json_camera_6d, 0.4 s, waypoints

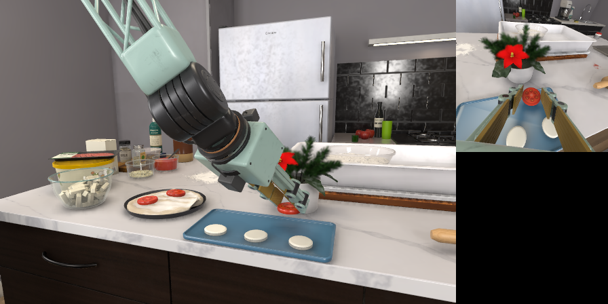R 128 101 662, 54 50 67, 73 10 -67, 51. Base. Camera 286, -2 -99 -17
{"arm": {"position": [0.128, 0.101, 0.662], "rotation": [0.406, -0.858, 0.316, 0.735, 0.101, -0.671], "gripper": 0.051}, "base": [0.000, 0.000, 0.000]}

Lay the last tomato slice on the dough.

{"arm": {"position": [-0.014, 0.084, 0.721], "rotation": [0.403, -0.857, 0.321, 0.741, 0.100, -0.664], "gripper": 0.050}, "base": [0.000, 0.000, 0.000]}
